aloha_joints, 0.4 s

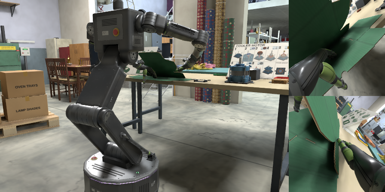R joints 63 51 -86 77 124 -43 -71, 514 -211 778, 5 15 -99, 32 93 16, 29, tips 56 105 73, 27 144 97, 5 153 102, -18 145 98, -40 123 85. L joints 18 23 -68 123 -16 -73 54, 355 -22 780, 26 -11 -96, -89 37 -28, 96, tips 15 12 123, 21 -106 124, 5 -105 125, -12 -106 122, -28 -104 102. Torso joints 396. Base. Camera -1125 -916 968, 83 53 -18, 54 -84 -1
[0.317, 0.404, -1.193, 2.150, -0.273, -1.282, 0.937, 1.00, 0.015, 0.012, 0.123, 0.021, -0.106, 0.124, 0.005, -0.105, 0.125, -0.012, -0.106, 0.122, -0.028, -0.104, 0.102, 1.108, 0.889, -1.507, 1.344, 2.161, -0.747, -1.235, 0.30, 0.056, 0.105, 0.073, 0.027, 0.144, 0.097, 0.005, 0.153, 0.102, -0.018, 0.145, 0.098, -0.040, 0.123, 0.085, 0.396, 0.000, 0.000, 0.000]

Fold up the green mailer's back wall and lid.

[0.325, 0.400, -1.188, 2.124, -0.214, -1.295, 0.924, 0.91, 0.015, 0.012, 0.123, 0.021, -0.106, 0.124, 0.004, -0.095, 0.128, -0.012, -0.106, 0.122, -0.029, -0.104, 0.102, 1.104, 0.888, -1.509, 1.342, 2.157, -0.749, -1.246, 0.34, 0.061, 0.101, 0.075, 0.026, 0.143, 0.096, 0.005, 0.153, 0.101, -0.018, 0.145, 0.098, -0.040, 0.123, 0.086, 0.396, 0.000, 0.000, 0.000]
